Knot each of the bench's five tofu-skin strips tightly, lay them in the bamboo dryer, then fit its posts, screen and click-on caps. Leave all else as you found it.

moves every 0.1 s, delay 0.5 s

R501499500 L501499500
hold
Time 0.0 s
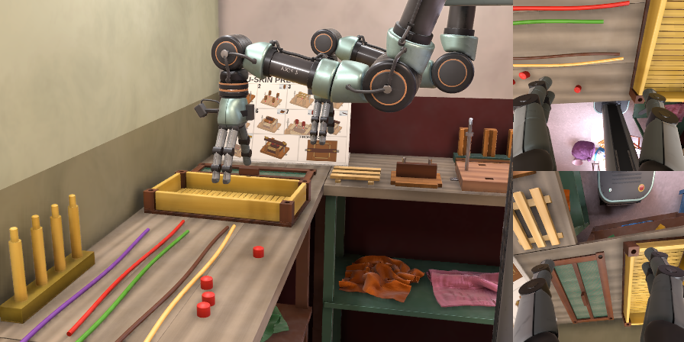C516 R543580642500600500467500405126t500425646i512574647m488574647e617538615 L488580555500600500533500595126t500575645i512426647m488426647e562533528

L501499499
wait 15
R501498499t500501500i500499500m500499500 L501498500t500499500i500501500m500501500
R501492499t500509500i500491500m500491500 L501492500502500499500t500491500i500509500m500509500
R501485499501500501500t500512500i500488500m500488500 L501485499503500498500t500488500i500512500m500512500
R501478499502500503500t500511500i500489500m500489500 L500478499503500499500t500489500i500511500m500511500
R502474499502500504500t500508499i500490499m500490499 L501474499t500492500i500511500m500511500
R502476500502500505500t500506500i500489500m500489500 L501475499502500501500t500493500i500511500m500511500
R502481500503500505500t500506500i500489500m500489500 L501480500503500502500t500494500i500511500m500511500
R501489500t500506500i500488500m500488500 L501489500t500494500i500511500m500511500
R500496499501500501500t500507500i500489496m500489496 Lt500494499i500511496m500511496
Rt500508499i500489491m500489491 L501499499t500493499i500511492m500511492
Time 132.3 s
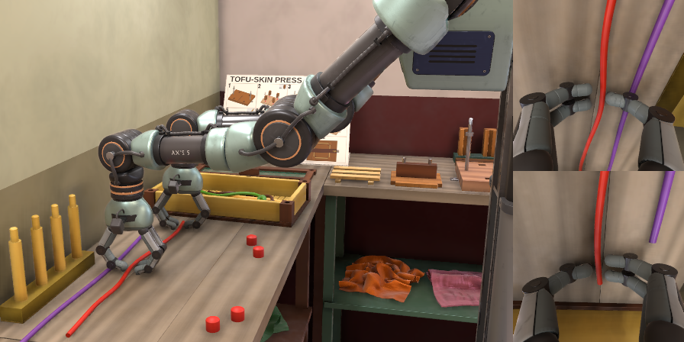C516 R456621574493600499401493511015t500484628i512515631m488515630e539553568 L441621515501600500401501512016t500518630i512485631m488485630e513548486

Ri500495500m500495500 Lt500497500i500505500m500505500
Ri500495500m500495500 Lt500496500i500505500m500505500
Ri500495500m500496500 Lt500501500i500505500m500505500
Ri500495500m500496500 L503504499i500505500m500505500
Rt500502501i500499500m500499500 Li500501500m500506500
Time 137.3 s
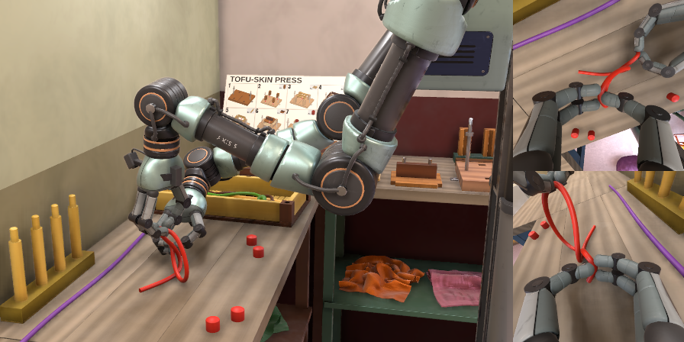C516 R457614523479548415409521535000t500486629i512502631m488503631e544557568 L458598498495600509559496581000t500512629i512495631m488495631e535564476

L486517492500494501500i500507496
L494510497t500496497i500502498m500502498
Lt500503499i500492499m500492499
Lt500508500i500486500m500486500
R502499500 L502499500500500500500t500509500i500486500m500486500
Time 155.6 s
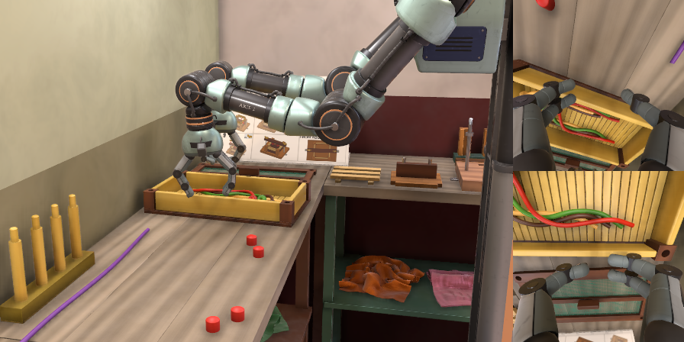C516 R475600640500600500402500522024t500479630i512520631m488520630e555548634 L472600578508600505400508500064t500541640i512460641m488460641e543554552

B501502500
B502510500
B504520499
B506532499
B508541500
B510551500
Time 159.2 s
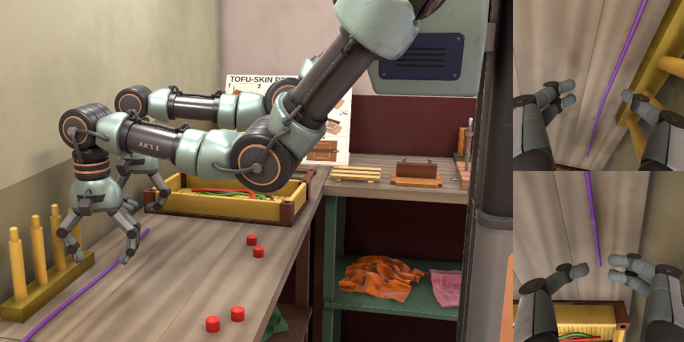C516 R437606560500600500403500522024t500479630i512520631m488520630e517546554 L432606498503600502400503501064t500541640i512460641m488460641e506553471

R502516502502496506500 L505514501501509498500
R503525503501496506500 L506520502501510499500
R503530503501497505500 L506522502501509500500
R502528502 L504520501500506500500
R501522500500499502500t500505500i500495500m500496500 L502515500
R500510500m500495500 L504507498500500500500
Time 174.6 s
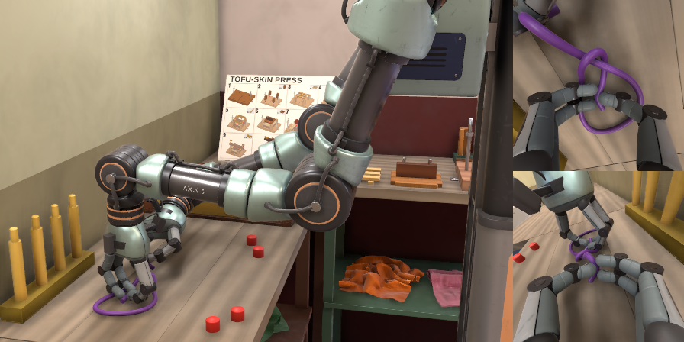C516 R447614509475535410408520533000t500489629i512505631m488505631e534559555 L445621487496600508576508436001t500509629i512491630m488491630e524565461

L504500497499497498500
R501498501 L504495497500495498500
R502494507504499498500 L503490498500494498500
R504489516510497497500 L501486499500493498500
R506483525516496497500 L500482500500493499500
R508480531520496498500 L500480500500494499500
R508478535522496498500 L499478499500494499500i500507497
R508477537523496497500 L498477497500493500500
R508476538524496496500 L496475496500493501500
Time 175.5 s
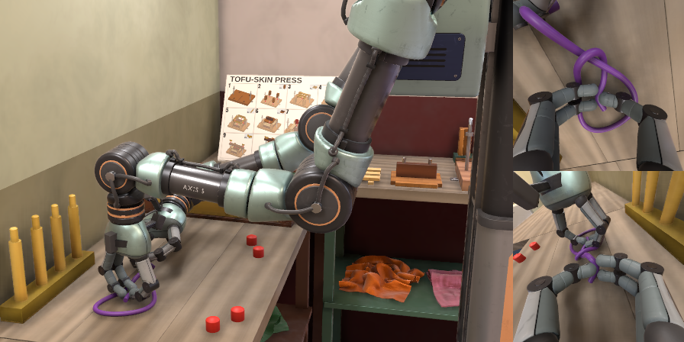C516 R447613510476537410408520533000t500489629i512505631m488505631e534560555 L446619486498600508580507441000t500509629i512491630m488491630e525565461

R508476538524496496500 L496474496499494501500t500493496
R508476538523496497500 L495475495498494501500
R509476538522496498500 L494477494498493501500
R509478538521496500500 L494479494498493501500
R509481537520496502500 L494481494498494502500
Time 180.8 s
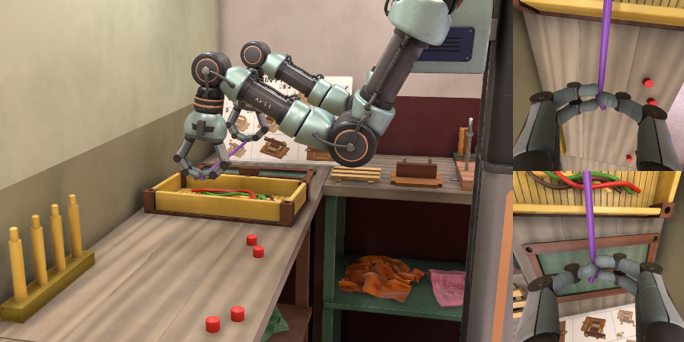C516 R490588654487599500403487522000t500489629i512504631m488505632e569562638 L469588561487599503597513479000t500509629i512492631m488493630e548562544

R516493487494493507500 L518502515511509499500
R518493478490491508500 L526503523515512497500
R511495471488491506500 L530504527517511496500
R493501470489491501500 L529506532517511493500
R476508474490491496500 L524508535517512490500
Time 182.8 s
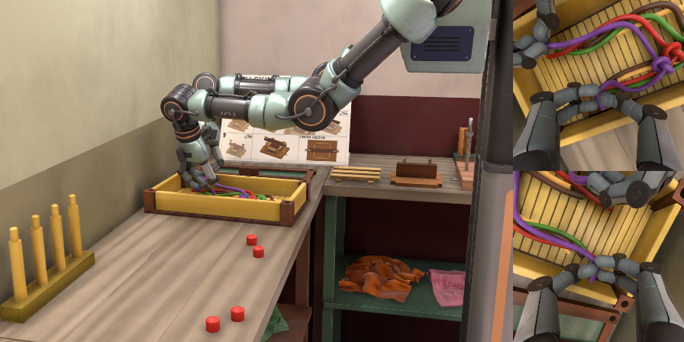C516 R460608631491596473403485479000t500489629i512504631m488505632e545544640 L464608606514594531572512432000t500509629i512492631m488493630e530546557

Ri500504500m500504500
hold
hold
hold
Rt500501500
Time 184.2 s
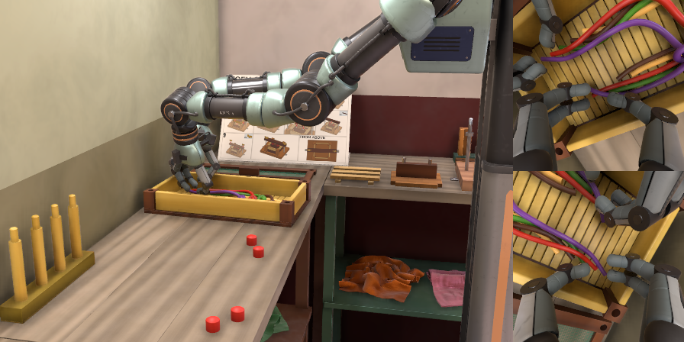C516 R457610631491595470404484476021t500481630i512518631m488519630e541539642 L461610608509595530567516428021t500520629i512482631m488481631e529545558

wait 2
R503488500 L501489500
R503475500500499500500 L501477499501500499500
R504463502501497501500 L501465497501500498500
R507458507503493501500 L501460492500501499500
R516463518508483503500 L499463479497509504500
R525473529512472505500 L498472466494518509500
R532484537514467506500 L497483456493524512500
R533490540515466507500 L497491452492526512500
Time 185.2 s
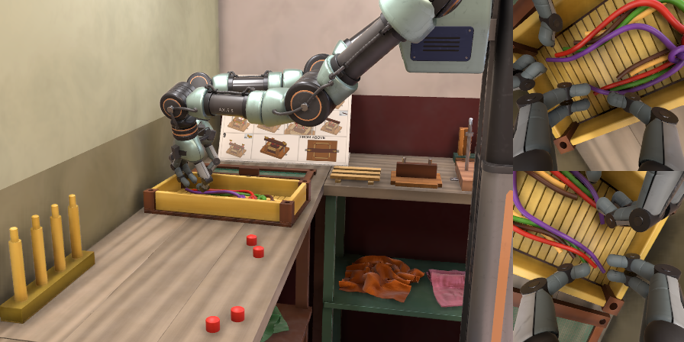C516 R458605631491595470405483475021t500481630i512518631m488519630e542541641 L461605608509595530567516428021t500520629i512482631m488481631e529545559

R533494540515466507500 L497494450492526512500
R531495537515466506500 L497494451492525511500
R526496530515466506500 L497495452492526511500
R519496521514469506500 L497495456492526511500
R511497512510480503500 L498496462492526511500
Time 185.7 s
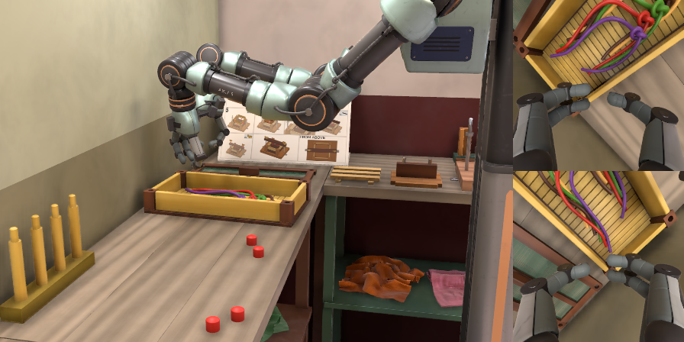C516 R466589642492598482421483441021t500481630i512518631m488519630e548548641 L460590595505597522548517414021t500520629i512482631m488481631e531548556

L499497472492524511500
L500498486495515507500
R500500500500500500500
hold
hold
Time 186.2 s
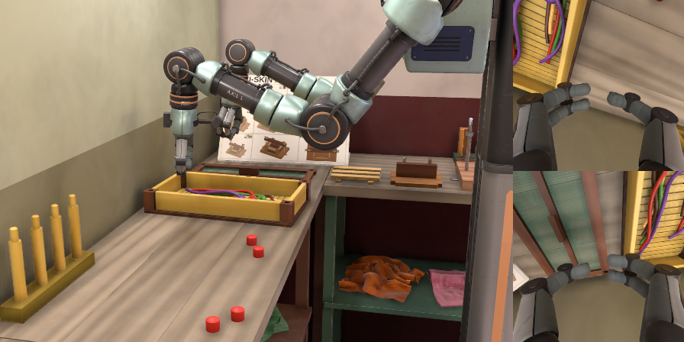C516 R480586660484599502471497404021t500481630i512518631m488519630e562558643 L458587569492599508501508400021t500520629i512482631m488481631e536556546

hold
hold
Lt500502502i500498502m500498502
Lt500513512i500486511m500487511
Lt500532518i500466517m500466517
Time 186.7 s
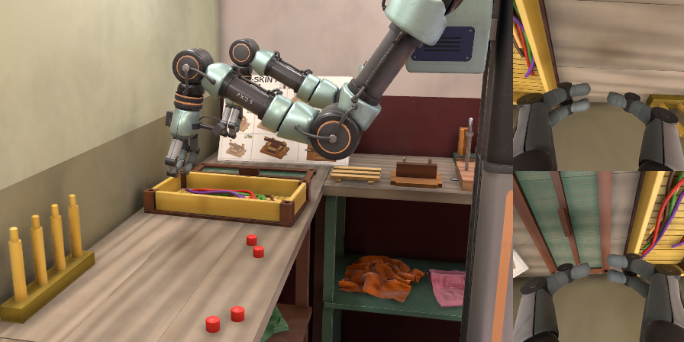C516 R481586662483598504478500403021t500481630i512518631m488519630e563559643 L458586562483598504477500403021t500520629i512482631m488481631e540559542

Lt500546514i500457514m500457514
Lt500540505i500462506m500462506
Lt500525498i500478500m500478500
Li500487498m500487498
hold
hold
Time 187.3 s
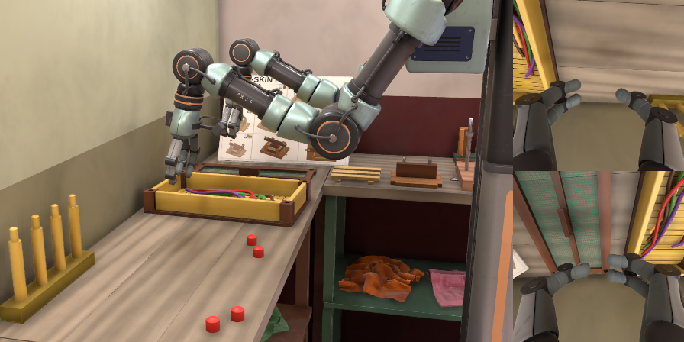C516 R481586662483598504477500403021t500481630i512518631m488519630e563559643 L458586562483598504477500403064t500541645i512460646m488460645e540559542

Rt500498502i500502502m500502502
Rt500486511i500514511m500513511 Lt500501500
Rt500469517i500534517m500534517
Rt500456514i500543514m500543514
Rt500460506i500537506m500538506
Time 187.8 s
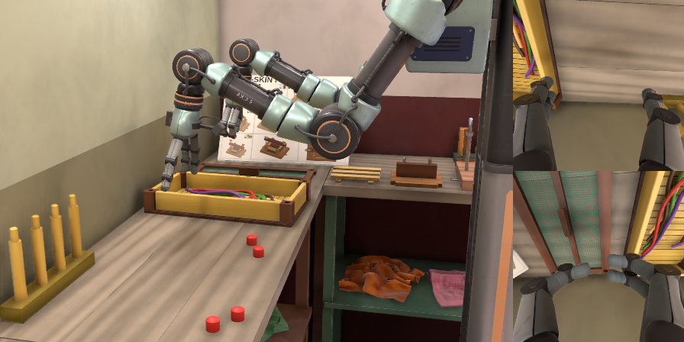C516 R481586662483598504477500403021t500481630i512518631m488519630e563559643 L458586562483598504477500403126t500574646i512427647m488427647e540559542

Rt500473499i500522500
Ri500513498m500513498
hold
hold
Rt500508500i500492500m500492500 Lt500491500i500508500m500508500
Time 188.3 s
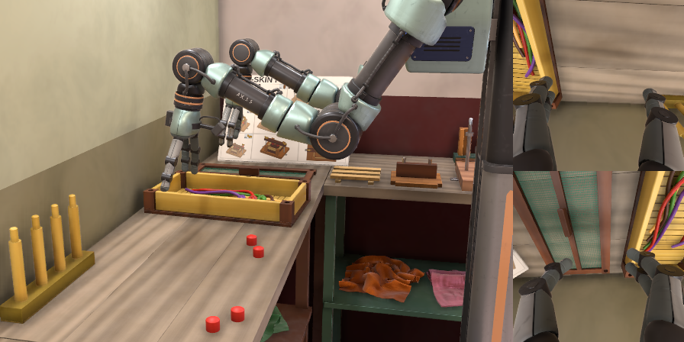C516 R481586662483598504477500403094t500444648i512556649m488555648e563559643 L458586562483598504477500403126t500575646i512426647m488426647e540559542

Rt500512500i500489500m500489500 Lt500488500i500512500m500512500
Rt500511499i500489499m500489499 Lt500489499i500510499m500511499
Rt500509499i500491499m500490499 Lt500491499i500509499m500510499
Rt500506500i500490500m500489500 Lt500493500i500510500m500511500
Rt500506500i500488500m500488500 Lt500494500i500511500m500512500
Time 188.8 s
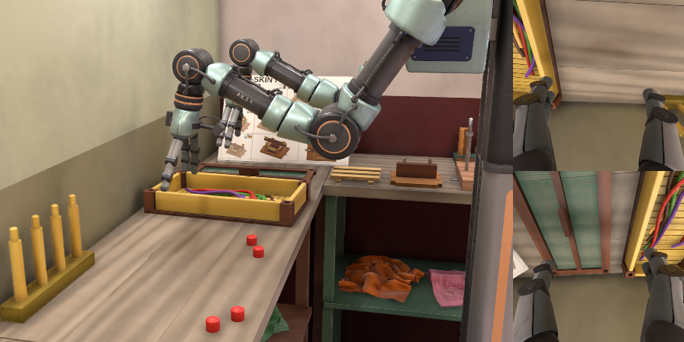C516 R481586662483598504477500403126t500426646i512573647m488573647e563559643 L458586562483598504477500403126t500575646i512427647m488427647e540559542

Rt500506500i500488500m500488500 Lt500494500i500511500m500512500
Rt500507500i500489500m500488500 Lt500493500i500511500m500512500
Rt500507500i500488500m500488500 Lt500493500i500511500m500512500
Rt500508500i500488500m500488500 Lt500492500i500511500m500512500
Rt500508500i500488500m500488500 Lt500492500i500512500m500512500
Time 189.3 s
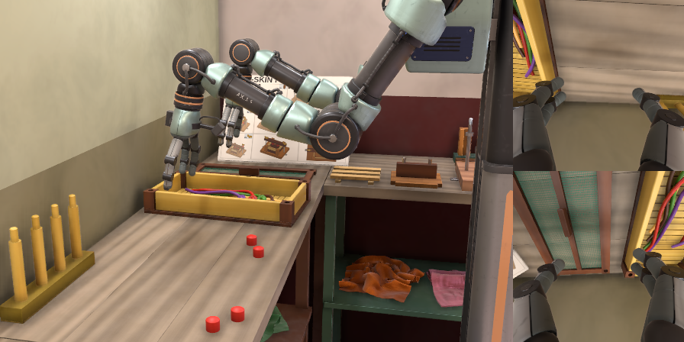C516 R481586662483598504477500403097t500442646i512555647m488555647e563559643 L458586562483598504477500403097t500559646i512444647m488445647e540559542

Rt500509500i500488500m500488500 Lt500491500i500512500m500512500
Rt500509500i500488500m500488500 Lt500491500i500512500m500512500
Rt500511500i500489500m500495500 Lt500490500i500512500m500505500
Rt500512500i500494500m500495500 Lt500488500i500506500m500505500
Rt500512500i500496500m500496500 Lt500488500i500505500m500504500
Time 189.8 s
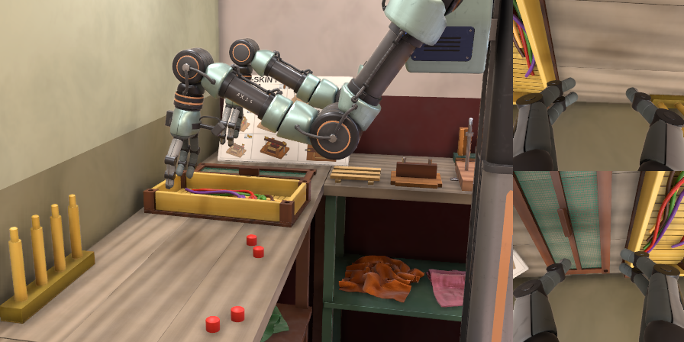C516 R481586662483598504477500403068t500452646i512538647m488537647e563559643 L458586562483598504477500403069t500548646i512461647m488463647e540559542

Ri500499500m500499500 Lt500488500
Rt500503499i500496499m500495499 Lt500497499i500505499m500504499
Rt500504500i500499500m500499500 Lt500497500i500501500m500501500
Rt500504499i500497499m500497499 Lt500496499i500503499m500503499
Rt500509498i500495499m500495499 Lt500491498i500505499m500506499
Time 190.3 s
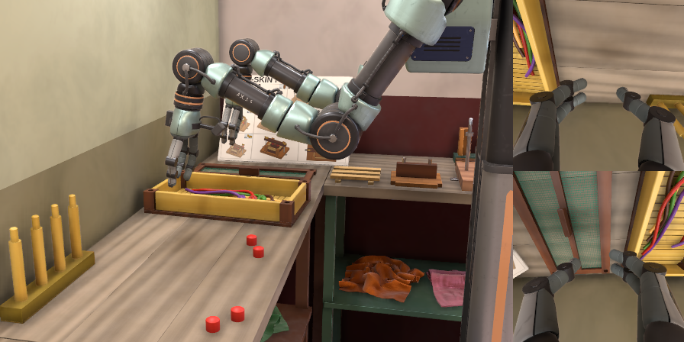C516 R481586662483598504477500403040t500467646i512523647m488525647e563559643 L458586562483598504477500403041t500533646i512476647m488475647e540559542

Rt500501500i500500499m500499500 Lt500499500i500500499m500501500
Rt500500501i500503501m500502501 Lt500501501i500497501m500498501
Ri500504501 Li500496501m500496501
hold
Rm500501500
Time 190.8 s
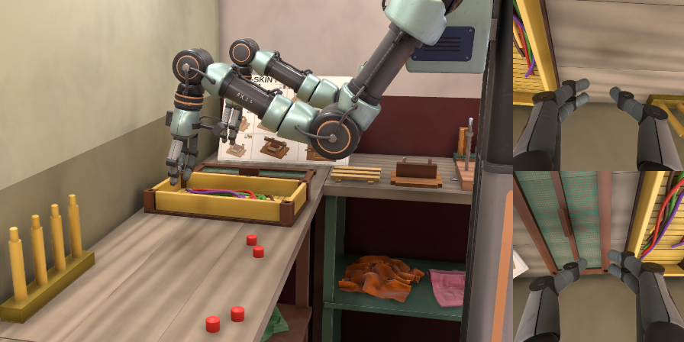C516 R481586662483598504477500403028t500476645i512520646m488521646e563559643 L458586562483598504477500403027t500524645i512480646m488479646e540559542

hold
hold
hold
R501500500
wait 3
R501496500 L501497500
R501490500e499490501 L501490500e499490500
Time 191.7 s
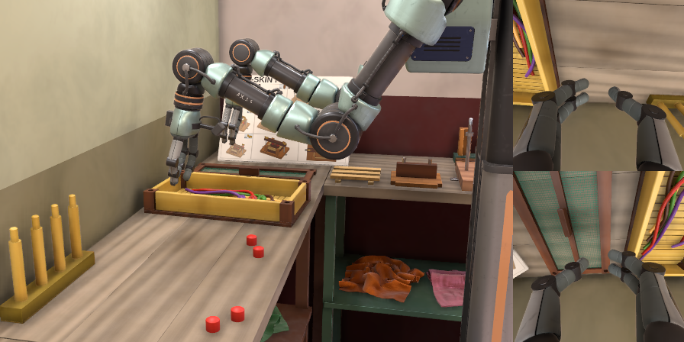C516 R481586662483598504477500403028t500477646i512522647m488522647e563559643 L458586562483598504477500403028t500523646i512478647m488478647e540559542

R501482500e499481501 L501482500e499481500
R501476499e499477501 L501476499e498476500
R501475499e498477501 L502476499e498477500
R501477499e499478501 L501477499e498478500
R501485500e500482501 L501485500e499482500
hold
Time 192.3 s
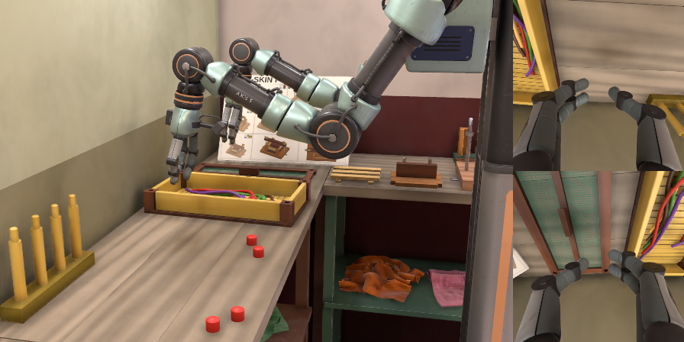C516 R481585662483599504477500403028t500477646i512522647m488522647e563557643 L458585562483598504477500403028t500523646i512478647m488478647e540557543

L501499500
hold
hold
hold
hold
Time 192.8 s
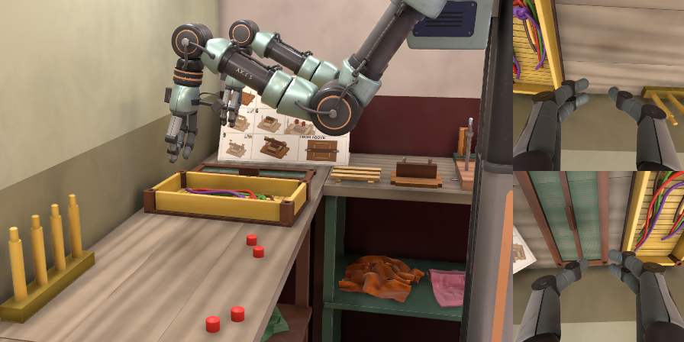C516 R481574662483598504477500403028t500477646i512522647m488522647e563546643 L458574562483598504477500403028t500523646i512478647m488478647e540546542

L501499498
L498499489500499502500
L495499477500498503500
L492500463501498504500
L489500453501498504500
L487500447501498504500
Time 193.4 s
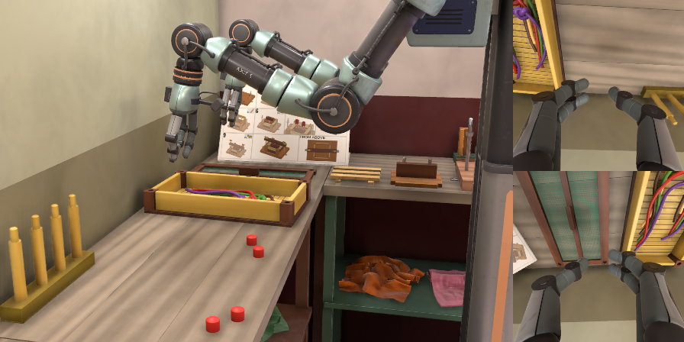C516 R481574662483598504477500403028t500477646i512522647m488522647e563546643 L458574562483598504477500403028t500523646i512478647m488478647e540546542

L487500447501498504500
L487500447501498504500
L487500447501498504500
L487500447500498504500
R501499500 L487500447500498504500
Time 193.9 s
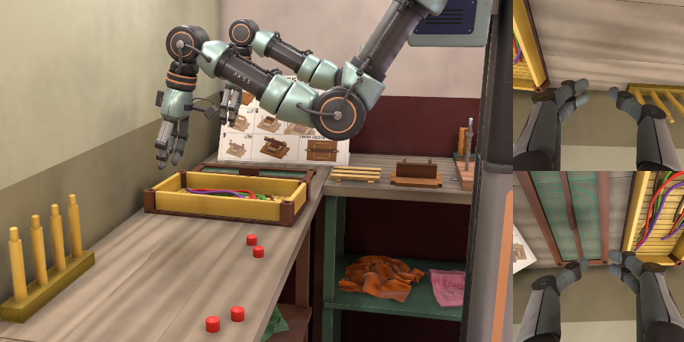C516 R481574662483598504477500403028t500477646i512522647m488522647e563546643 L453574545477597504480499402028t500523646i512478647m488478647e539547529

L487500446501498504500
L487500448501498504500
L487500447500497505500
L487500448500497505500
L488500450501498504500
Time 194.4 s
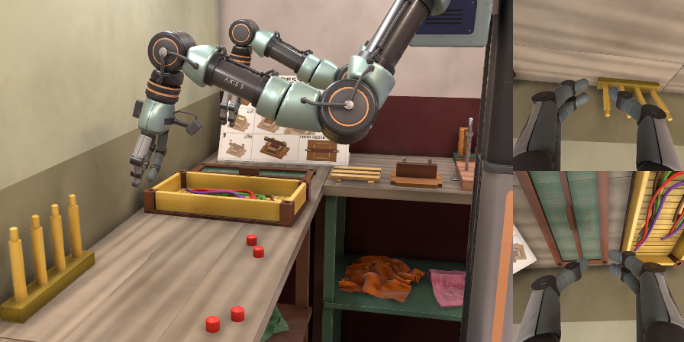C516 R481574662483598504477500403028t500477646i512522647m488522647e563546643 L446575516470595504484499401028t500523646i512478647m488478647e538543502

L489499452501498504500
L491499461500498504500
L494499471500498504500
L497498485
hold
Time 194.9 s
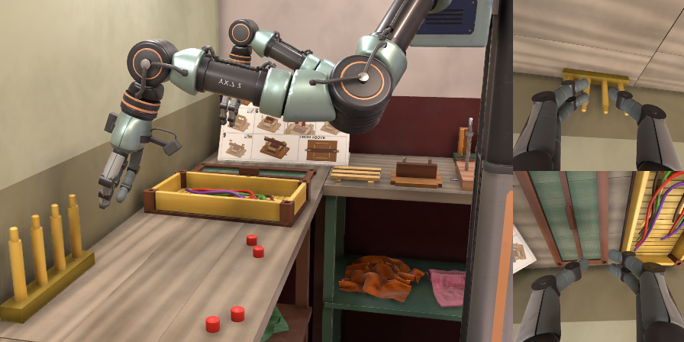C516 R481574661483598504477500403028t500477646i512522647m488522647e563546643 L438576488463593504489500401028t500523646i512478647m488478647e539533482

L501498501
hold
hold
hold
hold
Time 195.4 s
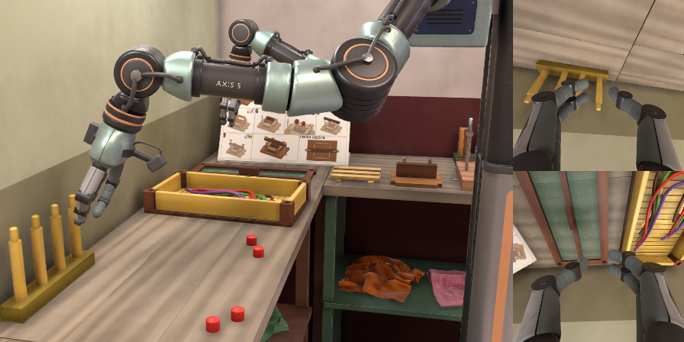C516 R481574661483598504477500403028t500477646i512522647m488522647e563546643 L434576472458591504491500400028t500523646i512478647m488478647e539527476

L502498502
hold
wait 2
B501503495
B504513481
B508524464
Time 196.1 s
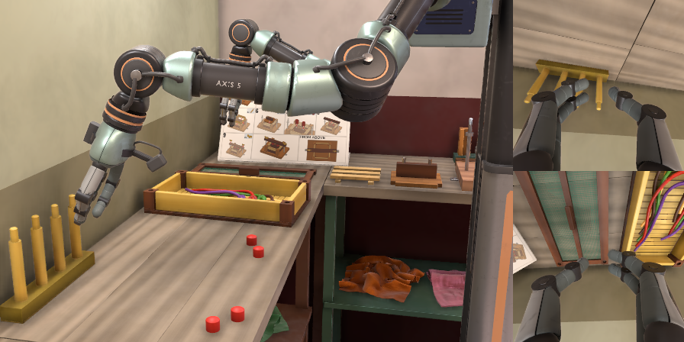C516 R481574661483598504477500403028t500477646i512522647m488522647e563546643 L435576472458591504491500400028t500523646i512478647m488478647e539527476

B510530455
R498499497500500500500 L498503497500500500500 B509526460
B505516476
hold
hold
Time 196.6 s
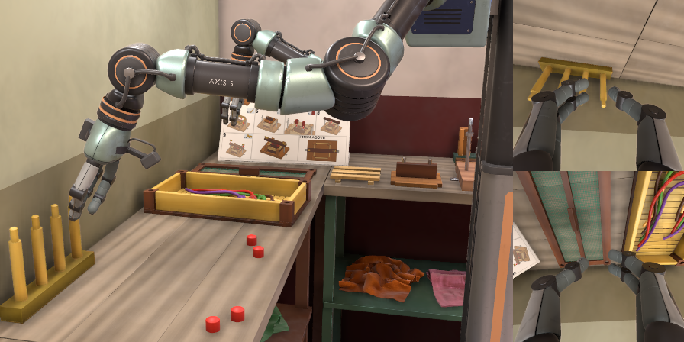C516 R483574664483598505474500403028t500477646i512522647m488522647e563546642 L430575476458591505488500401028t500523646i512478647m488478647e535527475

hold
hold
hold
hold
hold
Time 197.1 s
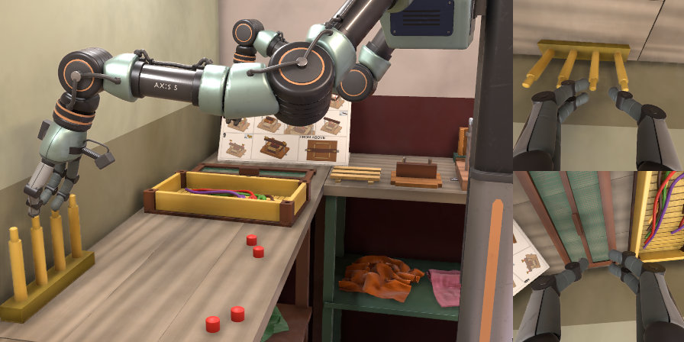C516 R485574666484599506465500406028t500477646i512522647m488522647e565546638 L414577484459591509478500402028t500523646i512478647m488478647e519527474

hold
hold
hold
L495499503
L487500505
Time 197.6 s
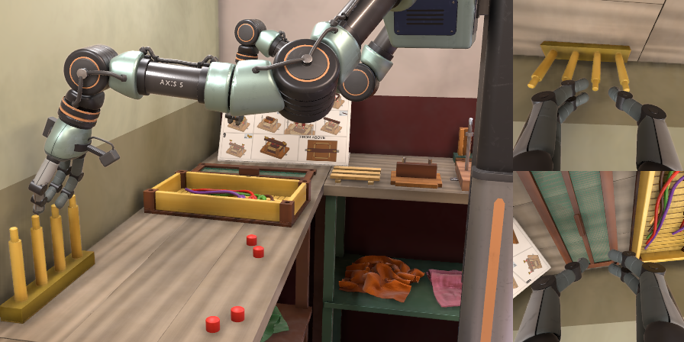C516 R485574666484599506465500406028t500477646i512522647m488522647e565546638 L415576485459591509478500402028t500523646i512478647m488478647e519527475

L485499506
L488498505
L495498503
hold
hold
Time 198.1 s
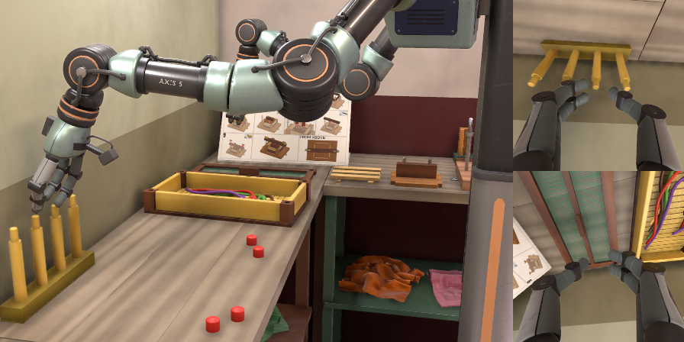C516 R486573667484598506465500406028t500477646i512522647m488522647e565546638 L413576486459591509478500402028t500523646i512478647m488478647e518527476

hold
hold
hold
hold
hold
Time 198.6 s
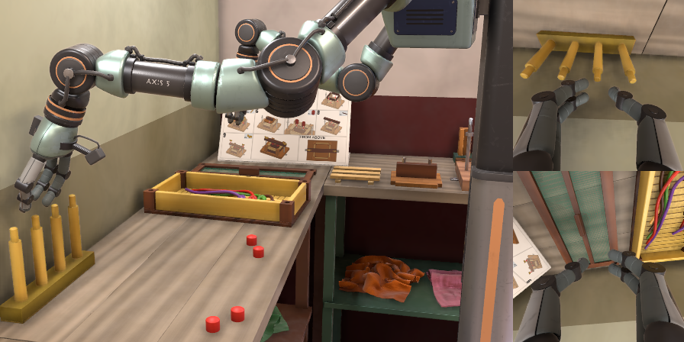C516 R486574667484598506465500406028t500477646i512522647m488522647e565546638 L409576487459591509478500402028t500523646i512478647m488478647e513526482

hold
hold
hold
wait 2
L502506500
L501515500
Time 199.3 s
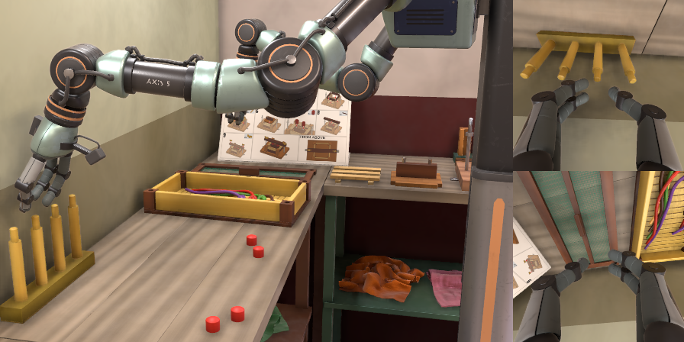C516 R486573667484598506465500406028t500477646i512522647m488522647e565546638 L409576487459591509478500402028t500523646i512478647m488478647e513526482

L501523501
L501525501
L502523501
L502518501
L502510500
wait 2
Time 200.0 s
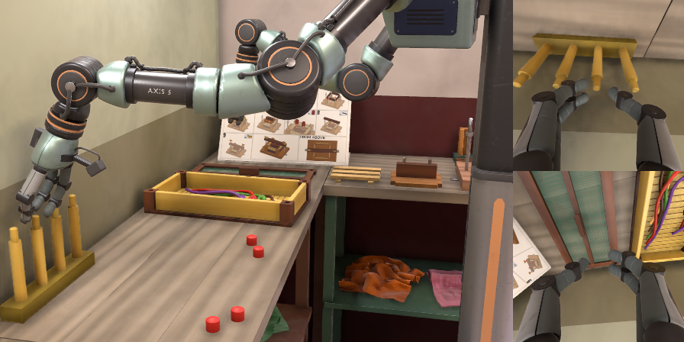C516 R486574667484598506465500406028t500477646i512522647m488522647e565546638 L409582487459591509478500402028t500523646i512478647m488478647e513528483

Lt500495500i500505500m500504500
Lm500505500
Lt500495500i500505500m500505500
Lt500495500i500506500m500505500
Lt500495500i500505500m500505500
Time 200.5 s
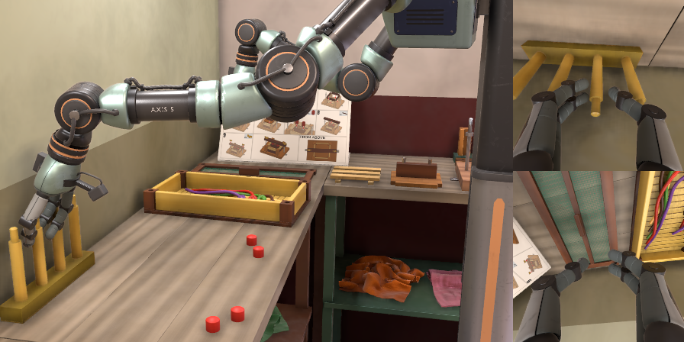C516 R486574667484598506465500406028t500477646i512522647m488522647e565546638 L409591487459591509478500402028t500523646i512478647m488478647e512529486

Lt500495500i500506500m500505500
Lt500499500i500506500m500503500
Lt500498499i500501499m500502499
Lt500489495i500507496m500509496
Lt500481491i500512494m500514494
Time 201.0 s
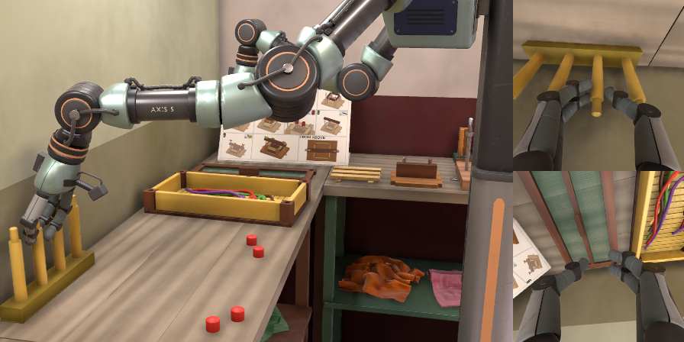C516 R486574667484598506465500406028t500477646i512522647m488522647e565546638 L409591487459591509478500402015t500517646i512485647m488484647e513529486

Lt500481491i500512495m500514494
hold
Lt500483492i500512495
Lm500514494
hold
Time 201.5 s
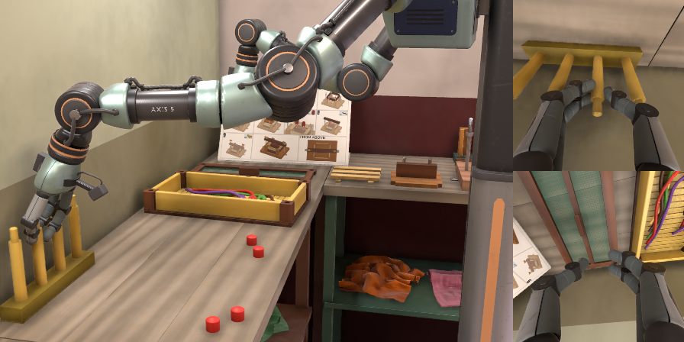C516 R486574667484598506465500406028t500477646i512522647m488522647e565546638 L409591487459591509478500402010t500514645i512489646m488486647e513529486

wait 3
L501491500
L501485500
L501480500
L503481501500501500500
L510485506500504501500t500482492i500513495m500515494
L519493513500507500500t500480490i500514494m500518492
L530496520500509500500t500478488i500516492m500519491
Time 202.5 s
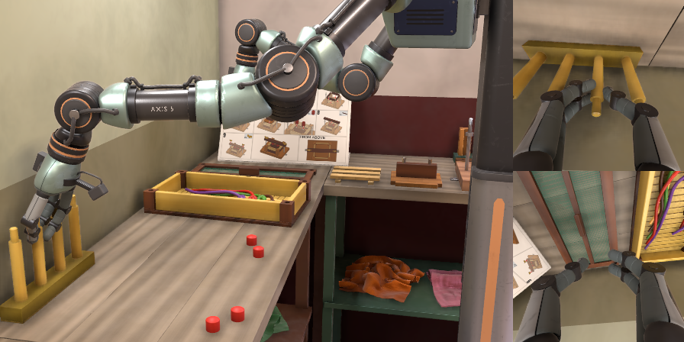C516 R486574667484598506465500406028t500477646i512522647m488522647e565546638 L409590487459591509478500402009t500514645i512488646m488486647e513529486

L537495525500509500500t500477488i500517492m500520491
L540496530500509500500
L538495533500509500500
L534495540500509499500
L527494544500509499500
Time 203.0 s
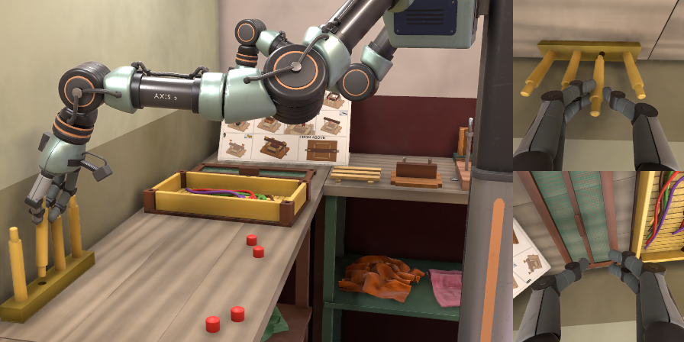C516 R486574667484598506465500406028t500477646i512522647m488522647e565546638 L412583489459591511473500404008t500513645i512489646m488486647e516529481

L521495548501509499500
L517495549501510500500
L515494550500510500500
L515494549500509500500
L516494550500509499500
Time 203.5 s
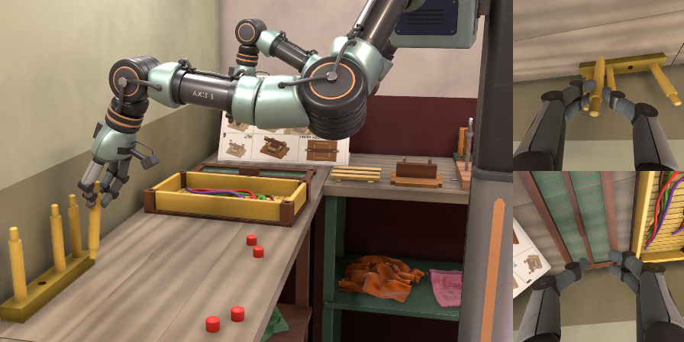C516 R486573667484598506465500406028t500477646i512522647m488522647e565546638 L431581506462591517458499409008t500513644i512489646m488486647e530534474

L516494550500509499500
L516494550500509500500
L515494549500509500500m500521490
L515494550500510500500
L514495549500509500500
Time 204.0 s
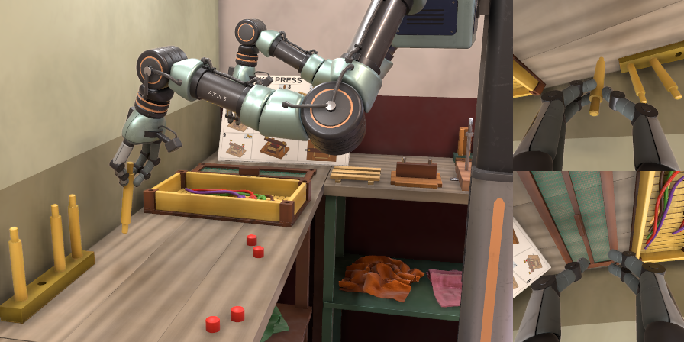C516 R486574667484598506465500406028t500477646i512522647m488522647e565546638 L440579532466591524443500418008t500513644i512489646m488486647e532544489

L509495550500509500500
L502495551500509500500
L494495550500509500500
L489495549500509500500
L486495546500508500500
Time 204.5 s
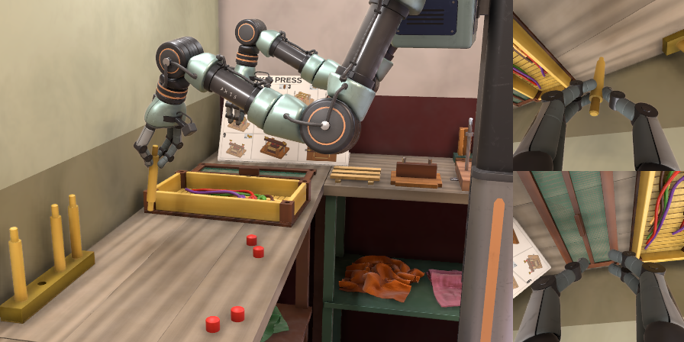C516 R486574667484598506465500406028t500477646i512522647m488522647e565546638 L447576559471591529430500429008t500513644i512489646m488486647e533551514

L487496541500506500500
L490497531500504500500
L494497521
L498497510
hold
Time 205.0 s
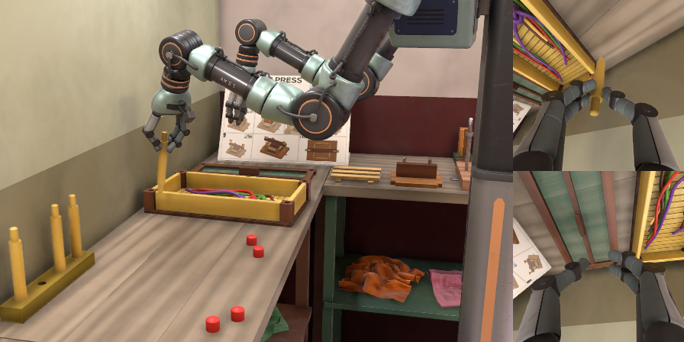C516 R486574667484598506465500406028t500477646i512522647m488522647e565546638 L446574585476591533419500441008t500513644i512489646m488486646e530547539

hold
L501499499
hold
hold
hold
